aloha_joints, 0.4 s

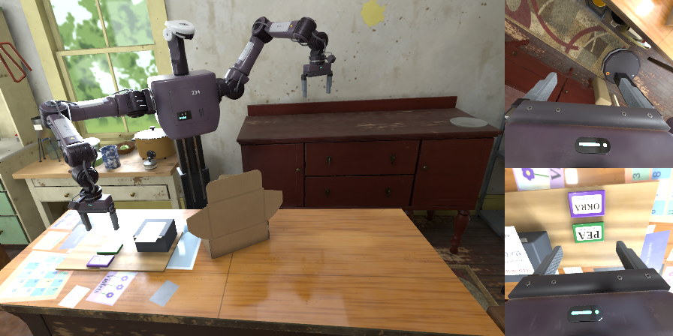R joints 113 75 -129 98 -73 3 -41, 429 -458 116, 0 0 -100, -46 -89 0, 94. L joints 2 143 -9 91 -83 54 89, 366 489 454, 0 0 -100, 0 -100 0, 110. Torso joints 864. Base. Camera 1502 -284 743, -84 33 -42, 40 92 -7
[0.036, 2.503, -0.159, 1.592, -1.446, 0.939, 1.557, 1.00, 1.973, 1.308, -2.254, 1.706, -1.267, 0.046, -0.724, 0.85, 0.864, 0.000, 0.000, 0.000]

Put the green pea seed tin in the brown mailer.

[0.036, 2.503, -0.159, 1.591, -1.446, 0.939, 1.556, 1.00, 1.679, 1.249, -2.158, 1.602, -1.089, 0.013, -0.742, 0.85, 0.864, 0.000, 0.000, 0.000]
